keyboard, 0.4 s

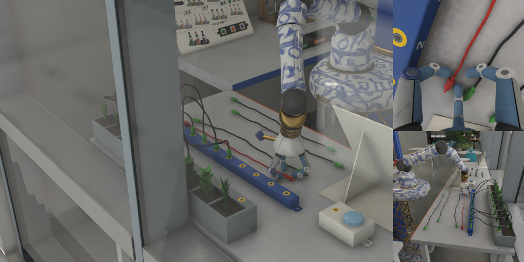R 217 1010 1599, -6 99 9, 81 0 59, 32, tips 0 -25 132, 20 11 132, -20 12 132. Base. Camera 1013, -2 47 88, 100 5 0

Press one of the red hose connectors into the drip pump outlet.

> a1 f6 s1 x11 thumb 0 5 2 index -3 -2 2 middle 3 -1 2
